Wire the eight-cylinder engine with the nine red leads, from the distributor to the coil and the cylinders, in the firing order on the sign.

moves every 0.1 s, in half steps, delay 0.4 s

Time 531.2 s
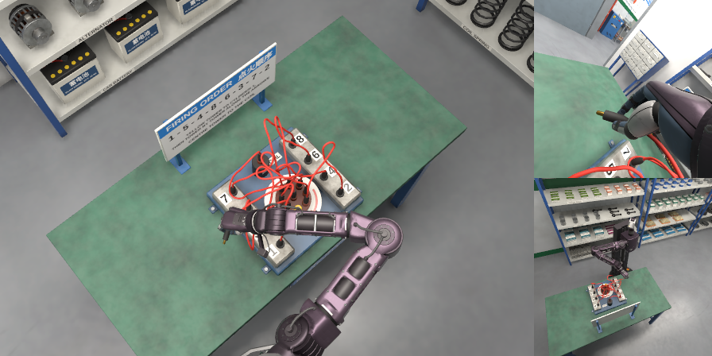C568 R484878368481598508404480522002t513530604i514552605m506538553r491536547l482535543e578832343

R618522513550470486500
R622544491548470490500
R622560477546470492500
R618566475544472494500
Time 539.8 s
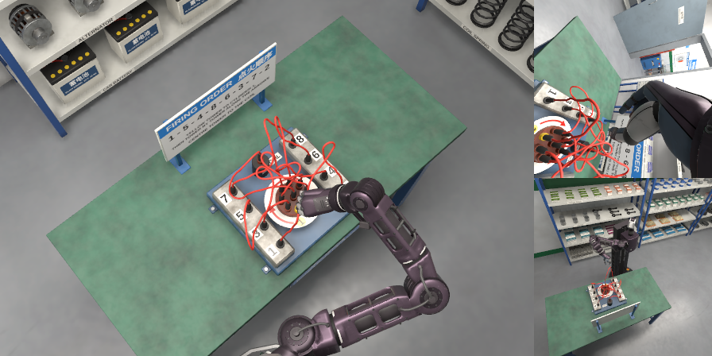C568 R533838369482587546407500463015t513520604i513559606m505536563r492534556l482533550e598827312

hold
hold
hold
hold
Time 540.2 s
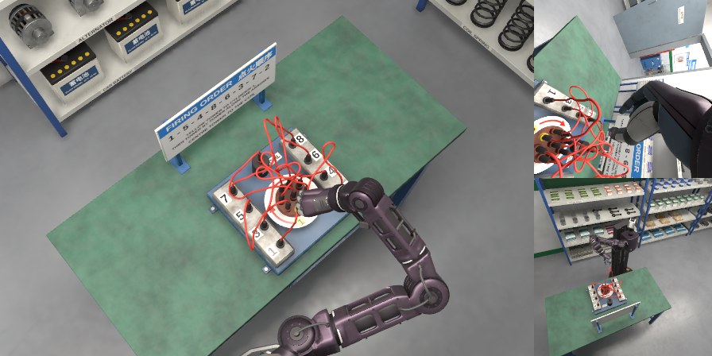C568 R533838369482587546407500464015t513520604i513559606m505536563r492534556l482533550e598827312

hold
hold
hold
hold
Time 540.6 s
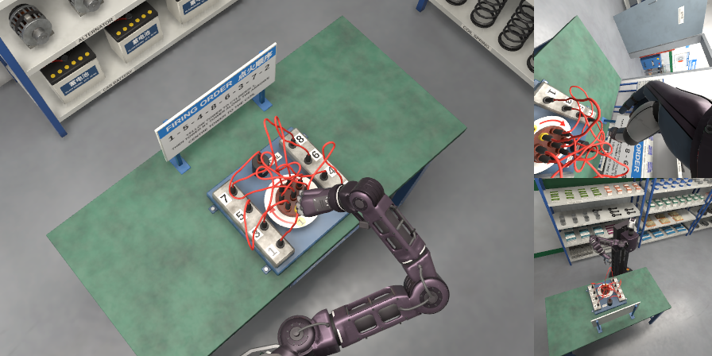C568 R533838369482587546407500464015t513520604i513559606m505536563r492534556l482533550e598827312

hold
hold
hold
hold
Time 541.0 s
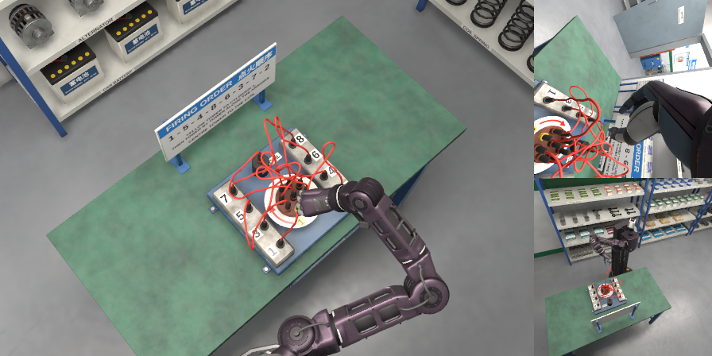C568 R533838369482587546407500464015t513520604i513559606m505536563r492534556l482533550e598827312

done
